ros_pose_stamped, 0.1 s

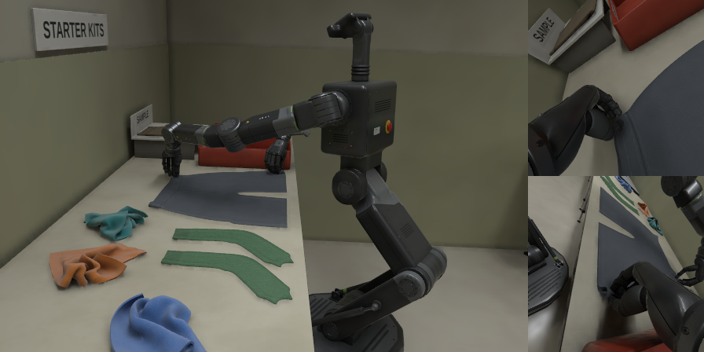R 392 -74 15, -1 7 -100, -17 98 7, 9, tips 15 36 123, 21 60 125, 4 61 125, -12 56 122, -27 58 109. L 679 256 15, -4 3 -100, -76 65 5, 9, tips 15 -36 123, 21 -60 125, 4 -61 125, -12 -56 122, -27 -58 109. Base. Camera -725 1603 602, 55 -78 -29, -81 -59 4
right_pose: {position: {x: 0.3920, y: -0.0741, z: 0.0150}, orientation: {x: 0.085, y: -0.996, z: -0.036, w: 0.003}}
right_gripper: {position: 0.0093}
right_thumb: {thumb_x: 0.0155, thumb_y: 0.0360, thumb_z: 0.1234}
right_index: {index_x: 0.0206, index_y: 0.0598, index_z: 0.1247}
right_middle: {middle_x: 0.0040, middle_y: 0.0607, middle_z: 0.1250}
right_ring: {ring_x: -0.0124, ring_y: 0.0558, ring_z: 0.1215}
right_little: {little_x: -0.0274, little_y: 0.0578, little_z: 0.1091}
left_pose: {position: {x: 0.6792, y: 0.2564, z: 0.0150}, orientation: {x: 0.421, y: -0.907, z: -0.023, w: 0.011}}
left_gripper: {position: 0.0092}
left_thumb: {thumb_x: 0.0155, thumb_y: -0.0363, thumb_z: 0.1233}
left_index: {index_x: 0.0209, index_y: -0.0601, index_z: 0.1248}
left_middle: {middle_x: 0.0040, middle_y: -0.0610, middle_z: 0.1250}
left_ring: {ring_x: -0.0124, ring_y: -0.0559, ring_z: 0.1218}
left_little: {little_x: -0.0272, little_y: -0.0580, little_z: 0.1091}
base: {forward: 0.0000, left: 0.0000, turn_left: 0.000}

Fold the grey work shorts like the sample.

right_pose: {position: {x: 0.3919, y: -0.0743, z: 0.0139}, orientation: {x: 0.085, y: -0.996, z: -0.035, w: 0.003}}
right_gripper: {position: 0.0017}
right_thumb: {thumb_x: 0.0165, thumb_y: 0.0440, thumb_z: 0.1214}
right_index: {index_x: 0.0206, index_y: 0.0548, index_z: 0.1237}
right_middle: {middle_x: 0.0040, middle_y: 0.0577, middle_z: 0.1239}
right_ring: {ring_x: -0.0124, ring_y: 0.0557, ring_z: 0.1211}
left_pose: {position: {x: 0.6785, y: 0.2567, z: 0.0176}, orientation: {x: 0.413, y: -0.911, z: -0.016, w: 0.007}}
left_gripper: {position: 0.0150}
left_thumb: {thumb_x: 0.0154, thumb_y: -0.0313, thumb_z: 0.1243}
left_index: {index_x: 0.0209, index_y: -0.0632, index_z: 0.1258}
left_middle: {middle_x: 0.0040, middle_y: -0.0630, middle_z: 0.1260}
left_ring: {ring_x: -0.0124, ring_y: -0.0589, ring_z: 0.1218}
left_little: {little_x: -0.0282, little_y: -0.0610, little_z: 0.1091}
base: {forward: 0.0001, left: 0.0000, turn_left: 0.000}
